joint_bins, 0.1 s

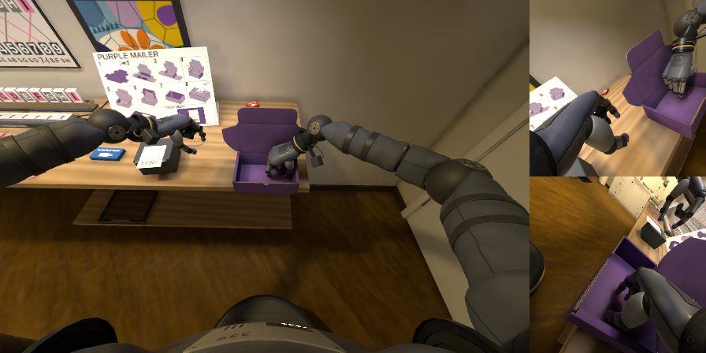R joints 69 29 -82 77 101 -57 -52, 553 -47 818, 1 0 -100, 0 100 0, 22, tips 15 22 125, 15 72 126, 7 44 75, -10 40 66, -22 39 60. L joints 81 65 -91 106 87 -28 11, 573 205 946, 14 -33 -93, -83 48 -30, 20, tips 15 -22 124, 15 -71 126, 7 -44 74, -10 -41 66, -21 -38 59. Torso joints 657. Base. Head 0 52. Camera 121 1 1362, 62 0 -79, 0 -100 0

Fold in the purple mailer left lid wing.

128 128 128 128 128 128 128 53 128 128 128 128 128 128 128 128 128 128 128 128 128 128 128 121 124 131 125 103 140 155 53 128 128 128 128 128 128 128 128 128 128 128 128 128 128 128 128 128 128 128 128 128
